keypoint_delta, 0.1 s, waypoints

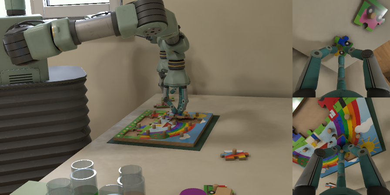R 96 385 1340, 0 100 0, 100 0 8, 7, tips 0 -10 146, 11 7 146, -10 5 146. L 76 397 1689, 0 100 0, -58 0 -82, 22, tips 0 18 146, 16 -10 146, -17 -9 146. Base. Camera 439, -1 24 97, 100 5 0

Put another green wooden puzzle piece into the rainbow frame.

R498516500507500501493500499t500507497i489495495m511493493 L500518500504500506496500494t500496500i497502500m504502500 B500500501
